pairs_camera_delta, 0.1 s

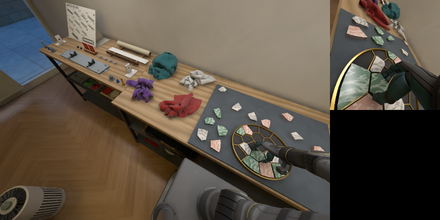R 446 211 573, 2 67 74, -14 -73 67, 45, tips 13 11 104, 18 69 105, 4 67 105. Base. Camera 636, 0 -57 -82

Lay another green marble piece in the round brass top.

position x=+0 y=+0 z=+0 grip=+5 thumb thumb_x=+0 thumb_y=-3 thumb_z=+0 index index_x=+0 index_y=+1 index_z=+0 middle middle_x=+0 middle_y=+3 middle_z=+0 | base forward=+0 left=+0 turn_left=+0.0
